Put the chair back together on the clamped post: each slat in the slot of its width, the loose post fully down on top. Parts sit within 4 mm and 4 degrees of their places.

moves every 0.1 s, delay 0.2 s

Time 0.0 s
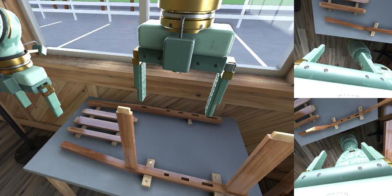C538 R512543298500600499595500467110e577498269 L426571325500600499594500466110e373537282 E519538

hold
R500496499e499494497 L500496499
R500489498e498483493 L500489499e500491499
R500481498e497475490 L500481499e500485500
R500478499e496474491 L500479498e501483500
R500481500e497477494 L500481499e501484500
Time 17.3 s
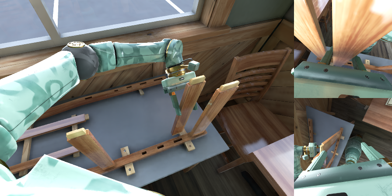C553 R596562301477596514575527440110e634523227 L536608312527560425406500467054e458559323 E517553

L503503489
L501505494
L500506498
L500507499
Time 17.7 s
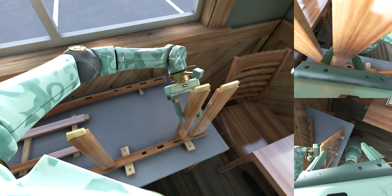C553 R596562301477596514575527440110e634523227 L538610307527560425406500467054e457561323 E517553

L500507500
L500508500
L500509500
L500508500
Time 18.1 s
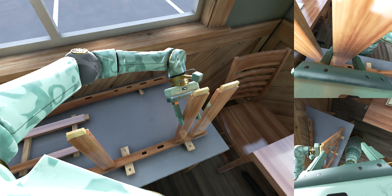C553 R596562301477596514575527440110e634523227 L538613307526560425406500467054e458563322 E517553

L499506500
L499503500
hold
hold
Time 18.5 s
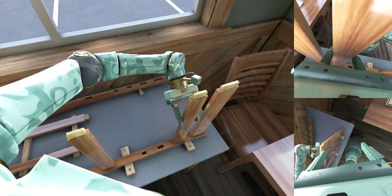C553 R596562301477596514575527440110e634523227 L538616307526560424406500467054e459564322 E517553

L500503500501500500521
hold
hold
hold
hold
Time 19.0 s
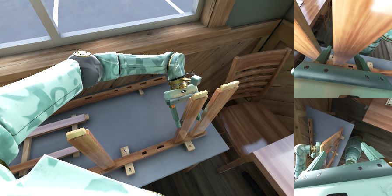C553 R596562301477596514575527440110e634523227 L538616307526560425406500467075e459565321 E517553

hold
L498497505500500500489
L495494511
L491490520500499501500
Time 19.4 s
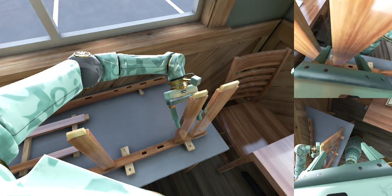C553 R596562301477596514575527440110e634523227 L538616307527560425406500467075e459565321 E517553

L488488526501498502500
L485488529502496505500
L483490529503494508500
L481493524505492510500
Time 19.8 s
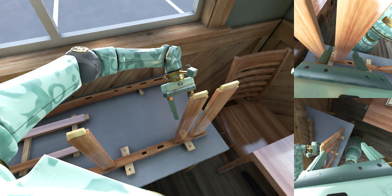C553 R596562301477596514575527440110e634523227 L535613314527561426406499466064e458561323 E517553

L479496518506491512500
L475499514506490514500
L471501513506489515500
L467503512507489514500
